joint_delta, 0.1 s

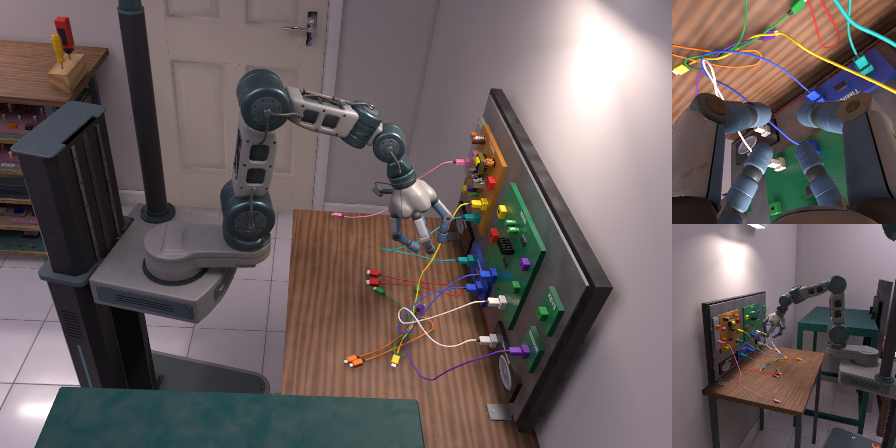R joints -16 -8 -1 118 22 36 -4, 631 122 234, 49 -10 -86, 86 23 46, 41, tips 0 -30 158, 30 0 157, 0 30 158, -30 0 158. Torso joints 581. Base. Camera 528 -918 1068, -9 78 -62, 98 18 9

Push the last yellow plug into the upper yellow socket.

R519533541486489535593499t500501500i500500501m500501500r500500500 B500500500
